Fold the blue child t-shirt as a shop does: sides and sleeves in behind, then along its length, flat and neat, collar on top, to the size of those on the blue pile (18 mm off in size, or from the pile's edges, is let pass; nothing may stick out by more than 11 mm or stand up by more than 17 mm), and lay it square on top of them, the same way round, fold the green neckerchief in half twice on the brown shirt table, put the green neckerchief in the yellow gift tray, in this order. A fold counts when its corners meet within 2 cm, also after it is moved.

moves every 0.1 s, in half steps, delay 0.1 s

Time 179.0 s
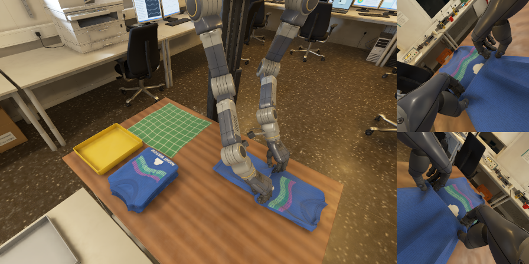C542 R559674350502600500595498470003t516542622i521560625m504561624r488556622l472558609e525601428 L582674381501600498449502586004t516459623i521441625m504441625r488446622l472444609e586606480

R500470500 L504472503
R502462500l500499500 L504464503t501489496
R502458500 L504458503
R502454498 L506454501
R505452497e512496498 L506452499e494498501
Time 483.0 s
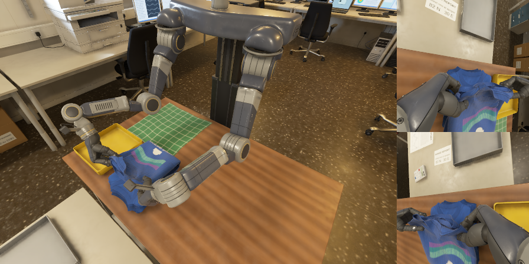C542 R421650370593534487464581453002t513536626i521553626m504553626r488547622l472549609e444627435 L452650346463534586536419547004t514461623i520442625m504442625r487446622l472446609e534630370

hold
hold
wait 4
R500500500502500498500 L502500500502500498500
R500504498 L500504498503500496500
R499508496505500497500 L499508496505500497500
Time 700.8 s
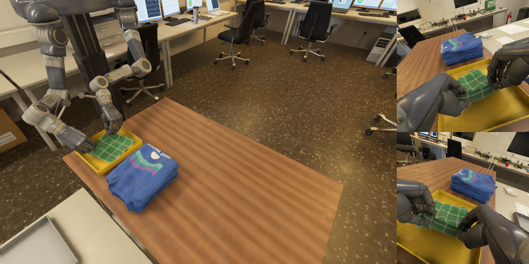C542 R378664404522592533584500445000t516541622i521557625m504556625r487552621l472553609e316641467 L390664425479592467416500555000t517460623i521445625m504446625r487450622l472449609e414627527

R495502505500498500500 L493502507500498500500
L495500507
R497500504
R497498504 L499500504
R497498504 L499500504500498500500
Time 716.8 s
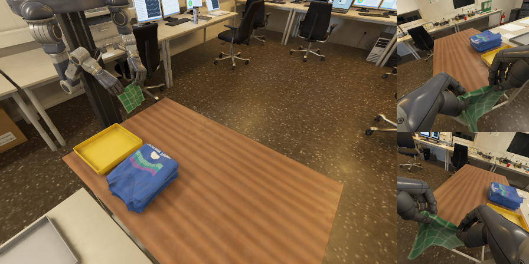C542 R393641485521592533578504438000t519541623i520556625m504554624r487550621l472552609e311646509 L408641504473592472422496562000t517460623i521445625m504446625r487451622l472449609e384646589

R509518507503500505500 L509520507503500505500
R509518506503500505500 L509520506503500505500
R510520504 L511520506504500503500
R510520502502500502500 L510520504504500503500
R510520502504500503500 L510520502
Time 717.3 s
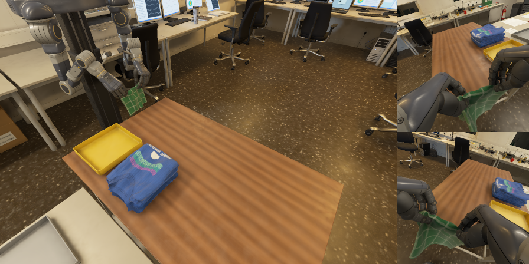C542 R396646486518592535578509438000t519541623i520556625m504554624r487550621l472552609e311646508 L411646505469592475422491562000t517460623i521445625m504446625r487451622l472449609e377646588

R510518500504500503500 L510520500502500502500
R509518497504500503500 L511518498503500505500
R509516493501500504500 L511516496
R511514492501500504500 L509514491502500502500
R511514492504500503500 L512514490503500505500
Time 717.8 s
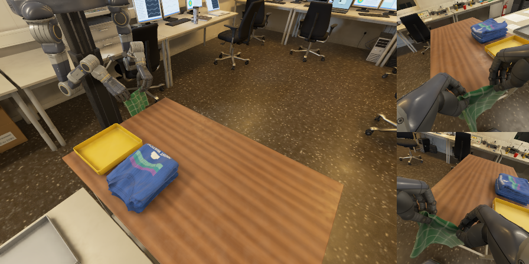C542 R399651485514591538578513438000t519541623i520556625m504554624r487550621l472552609e311647503 L414651504467591477422487562000t517460623i521445625m504446625r487451622l472449609e380647589

R512512490504500503500 L512512490503500505500
R514512488503500505500e503496446 L514512488504500503500e559496509
R516512486503500505500e503494442 L516512486504500503500e562494508
R519512485504500503500e506494448 L518510487503500505500e556492503
R518510487504500503500 L518510487503500505500e551490500
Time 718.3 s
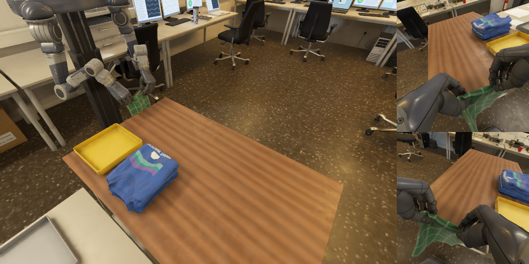C542 R404655482511590541577518439000t519541623i520556625m504554624r487550621l472552609e312646490 L419655501463591480423482561000t517460623i521445625m504446625r487451622l472449609e396645590

R516510486503500505500 L518510487503500505500e547490497
R517510484503500505500 L519510485503500505500e543490495
R519510485503500505500 L519510485503500505500e540488492
R519510485505500505500 L519512485503500505500e538488492
R519512485505502507500 L519512485505498507500
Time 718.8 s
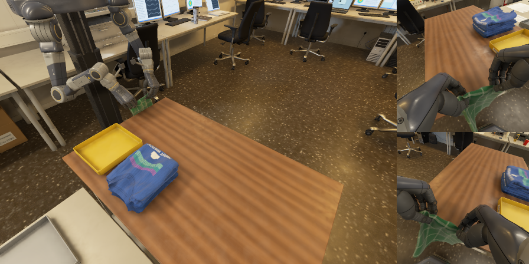C542 R409658477507589545576524440000t518541623i520556625m504554624r487550621l472552609e316643479 L424658496459589484424476561000t517460623i521445625m504446625r487451622l472449609e407642589

R519512485505502507500 L519510485505498507500
R519512485505500507500 L519510485505500507500
R519510485507500507500 L521512485505500507500
R519510485507500507500 L519512485507500507500
R519512485505500507500 L519512485507500507500
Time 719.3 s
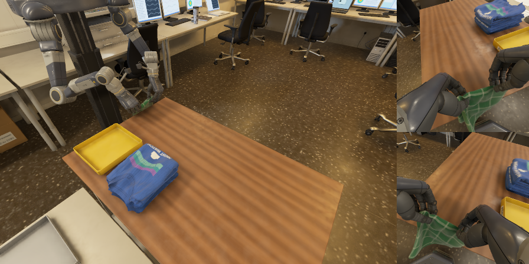C542 R414662473500587550574534441000t518541623i520556625m504554624r487550621l472552609e322639470 L429662492452587488426467559000t517460623i521445625m504446625r487451622l472449609e417638585

R519512485505500507500 L518510487505500507500
R516510486505500505500 L516508488505500507500
R514508488505500505500 L516508488503500505500
R514508488503500505500 L516508488503500505500
R514508488503500505500 L514508488503500505500
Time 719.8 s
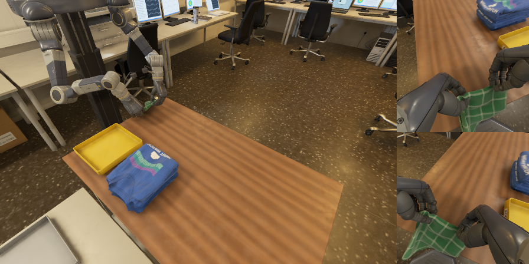C542 R419665469495584554572540443000t518541623i520556625m504554624r487550621l472552609e328635464 L434665488447584493428460557000t517460623i521445625m504446625r487451622l472449609e423635580

R514508488503500505500 L514508488503500505500
R514508488503500505500 L514508488503500505500
R514508488503500505500 L514508488503500505500
R514506488503500505500 L514508488503500505500
R514506490503500505500 L516508490503498505500
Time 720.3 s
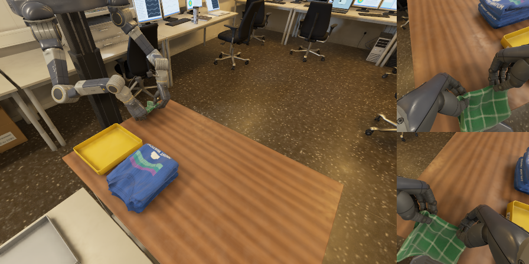C542 R423667466491582557570546445000t518541623i520556625m504554624r487550621l472552609e333632461 L438667485443582496431454556000t517460623i521445625m504446625r487451622l472449609e427631576

R514508490504502503500 L514506490504498503500
R512508490504502503500 L512506490504500503500
R510506489502500502500 L510506489
R509504491502500502500e516484486 L509506491502500502500
R509504493502500502500 L509504495502500502500
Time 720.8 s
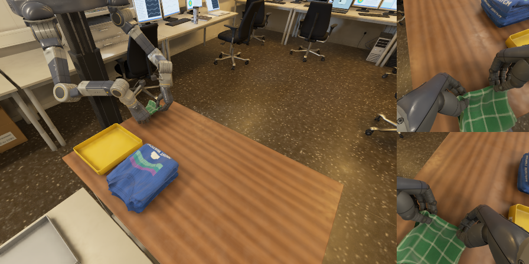C542 R427669463489580559568550446000t518541623i520556625m504554624r487550621l472552609e337628459 L442669482440580498432451554000t517460623i521445625m504446625r487451622l472449609e429628572

R507504495502500502500 L507502495502500502500
R505502497 L505502497502500502500
hold
R500500500500500500500 L500500500
hold
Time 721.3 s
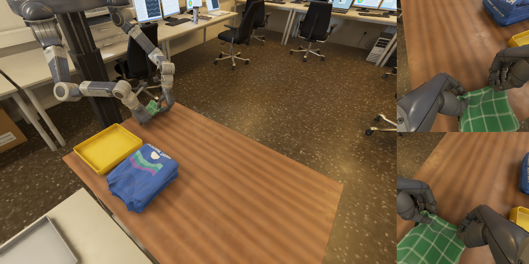C542 R428670462488579560567551446000t518541623i520556625m504554624r487550621l472552609e339627458 L443670481439579499433449554000t517460623i521445625m504446625r487451622l472449609e430627570

hold
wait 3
R496500501 L496500499
R496500499
hold
hold
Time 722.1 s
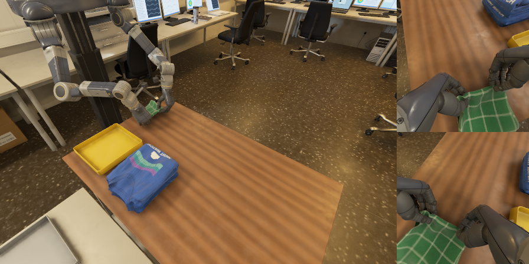C542 R428670462488579560567551446000t518541623i520556625m504554624r487550621l472552609e339627458 L443670481439579499433449554000t517460623i521445625m504446625r487451622l472449609e430627570

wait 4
L500498500
R500498500
R504500499500500502500 L502500498502500502500
R507500497502500502500 L505500497
R507500495 L507500495
R507500493 L509500493
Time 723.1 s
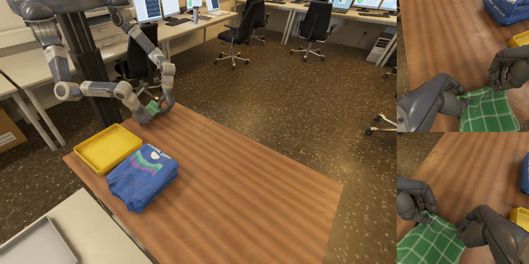C542 R429670461487578561567552447000t518541623i520556625m504554624r487550621l472552609e341626457 L444670480438579499433448553000t517460623i521445625m504446625r487451622l472449609e431626568

R507502493500500500500 L509500493
R507502493502500502500 L507502493502500502500
R509500493 L507502493e512484486
R509500493 L509502493
R507502495 L507500495
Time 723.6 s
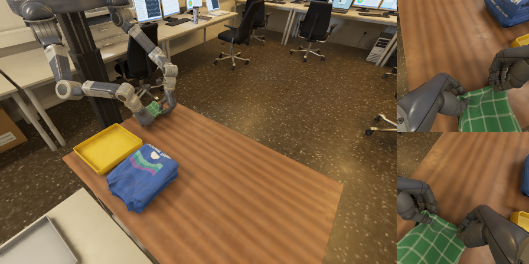C542 R432671459486578561566554447000t518541623i520556625m504554624r487550621l472552609e344623457 L447671478437578500434447553000t517460623i521445625m504446625r487451622l472449609e433623565

R505500495502500502500 L505500495500500500500
R503500496
R500500498500500500500 L502500500502500502500
R498498502t498509497i500493498m500498500r500502500l500501500 L500498502t499490497i499507498m500502499r500498500l500498500
R495496503t497500499i501499499m500502500r500506500l500506500 L495496503500500500500t498499500i499501499m500498500r500493500l500494500
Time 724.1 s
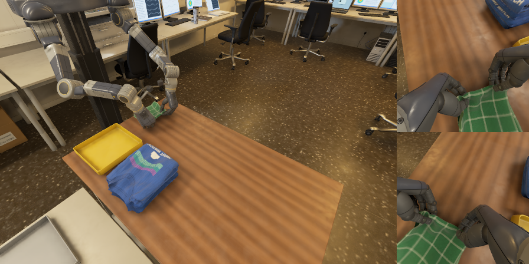C542 R433671458485577562566555448000t518541623i520556625m504554624r487550621l472552609e346622456 L448671477436577501435445552000t517460623i521445625m504446625r487450622l472449609e434622563

R493496505t497495501i501502500m500505501r500509500l501506500 L493494505t498505501i500497500m500495500r501492500l501494500
R493496505t497493501i501504500m500506500r500508500l500506500 L493496505t498506501i500496500m500495500r500492500l501494500
R493494505t498491501i500506500m500506500r500507500l500507500 L495496505t498509501i500494500m500494500r500493500l500493500
R493494505t499494500i500504500m500504500l500506500 L495496505t499505500i500496500l499493500
R495496505t500496500i500504500m500504500r500504500l500506500 L495494505t500504500i500496500m500496500r500495500l499493500
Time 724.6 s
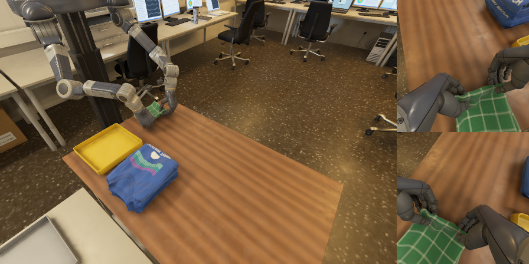C542 R432670458485577562566554448013t515533624i521561625m504561625r487561621l473562609e345623456 L447671477436577501434446552013t515467625i521439625m504439625r487439622l473439609e434623565

R495496505t500496500i500504500m500504500r500504500l500505500 L493494505t500503500i500497500m500497500
R495494505i500504500r500504500l500504500 L493494505t500504500i500496500m500496500r500496500l500496500
R493494505t500496500i500504500m500504500r500504500l500504500 L493496505r500497500l500497500
R493496505t500496500i500503500r500504500l500504500 L495496505t500504500i500496500m500496500r500496500l500496500
R495496505 L495496505
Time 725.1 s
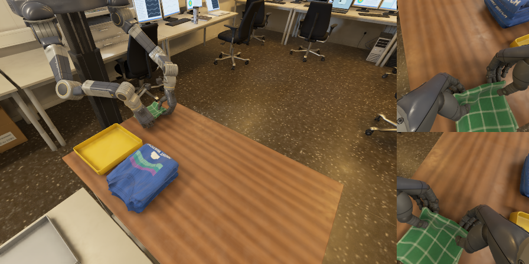C542 R431669459485577562566554448024t515528624i521567625m504567625r487567621l473569609e344624457 L446670478436577501434446552023t515472624i521434625m504434625r487434622l472432609e433623566

R498496502m500501500l500501500 L498496502
R500498500 L500498500
R503498496498500498500 L505498497498500498500
R507498495 L507498495
R507496493498500498500 L507498495498500498500
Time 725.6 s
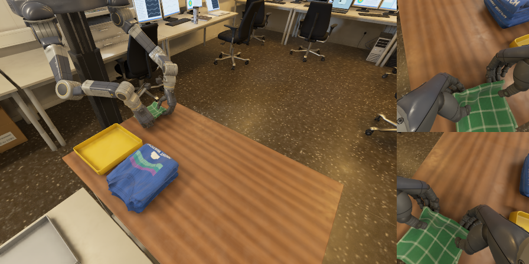C542 R431669459486578561566554447028t515525624i521568625m504568625r487569621l472571609e344623456 L447669478437578500434446553028t515474624i521432625m504432625r487431622l472429609e433623565

R509496493498500498500 L507496493496500497500
R509498493496500497500 L509496493
R509498493496500497500 L509498493498500498500
R507498495498500498500 L507498493499500496500
R505498495498500498500 L505498495
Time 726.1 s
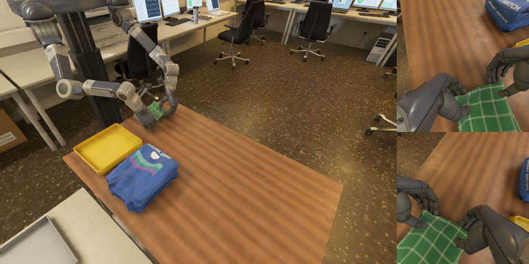C542 R434669457487579560567551446028t515525624i521568625m504568625r487569621l472571609e346622456 L449669476439579499433449554028t515474624i521432625m504432625r487431622l472429609e434622564

R505498497498500498500 L505498497498500498500
R502498498i500501500
R500494500498500498500 L502496500
R500490500t500499500i500501500m500501500r500501500l500501500 L500492500498500498500t500501500i500499500m500499500r500499500l500499500
R500486500497500495500 L500484500497500495500
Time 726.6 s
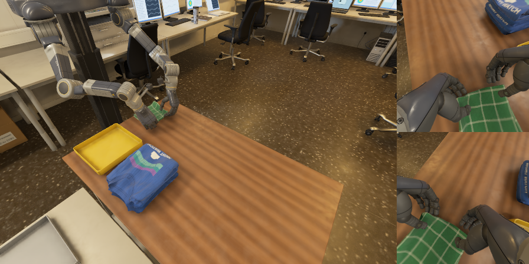C542 R436669456488580559568550446028t515525624i521568625m504568625r487569621l472571609e346622456 L451669475440580498432450554028t515474624i521432625m504432625r487431622l472429609e434621563

R500480498497500495500t500498500i500502500m500502500r500502500l500502500 L500480500495500495500t500502500i500498500m500498500r500498500l500498500
R500478498495500493500 L500478500495500495500
R502476500495500493500t501498500i500502500m500502500l500502500 L500478500495500493500t501502500i500498500m500498500r500498500l501498500
R500478502495500493500r500501500 L500478500495500493500
R498478500493500493500t500498500i500502500m500502500r500502500l500502500 L500478502493500493500t500503500i500498500m500498500r500498500l500498500
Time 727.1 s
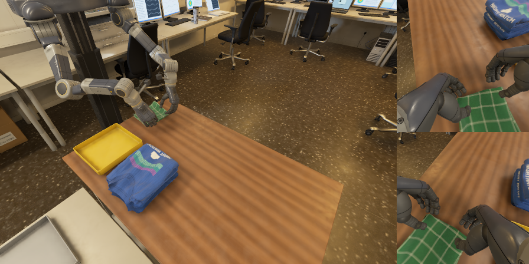C542 R436663455493583556571544444033t515523624i521571625m504571625r487571621l472573609e344622455 L451663474445583495430457556032t515477624i521429625m504429625r487429622l472427609e435622566

R495482503493500493500e486502496 L497480504493500493500t500502500
R493484507493500491500t500497500i500503500m500503500r500503500l500503500e482504497 L493484507493500491500t500503500i500497500m500497500r500497500l500497500
R486484510493500491500 L488484512493500491500i500498500
R481482515491500491500t500496500i500503500m500503500r500503500l500503500 L483482518492500489500t500503500i500497500m500497500r500497500l500497500
R477482519490500488500 L478482521490500488500e489520533
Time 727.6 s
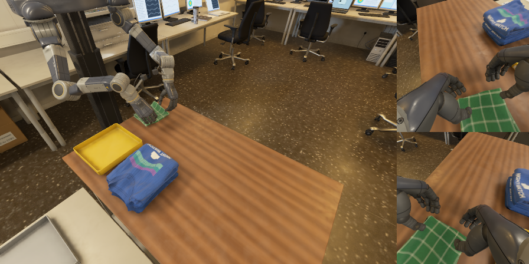C542 R435659456500587550574534441039t515520624i521574625m504574625r487575621l472577609e338625456 L450659475451587489426466559039t515480624i521426625m504426625r487425622l473424609e432625571

R474482522490500486500t500496500i500503500m500503500r500503500l500504500 L476482525490500488500t500504500i500497500m500497500r500497500l500496500
R472482524490500486500m500503500l500503500 L475482528490500486500l500497500
R470482526490500486500t500496500i500504500m500504500r500504500l500504500 L473482528488500486500t500504500i500497500m500497500r500497500l500497500
R470484526488500486500 L473484530488500488500i500497500m500497500r500497500l500498500
R470486526488500488500t500497500i500504500m500503500r500504500l500503500 L473484530490500488500t500503500i500496500m500497500r500496500l500497500
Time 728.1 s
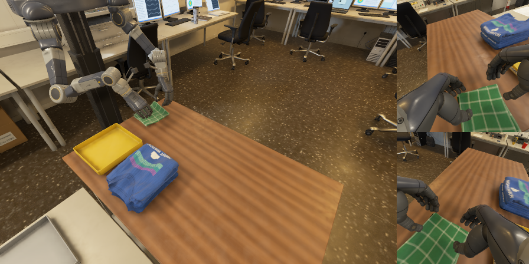C542 R428654462512590541577518439049t515515624i521579625m504579625r487579621l472582609e327634462 L444654482463591479423482561048t515485624i521422625m504422625r487421622l472419609e425633581

R470486526490500488500 L471486530490500486500t500503500m500497500l500497500
R470486526490498488500t500497500i500503500m500503500r500503500l500503500 L473488530490500486500t500504500i500497500m500497500r500497500l500497500
R470488524492498489500 L473488528492502489500
R472490522493500491500t500497500i500502500m500503500r500502500l500502500 L476490525493502491500i500498500m500498500r500498500l500498500e462518522
R477492519493500491500 L480492521493500493500e465514519
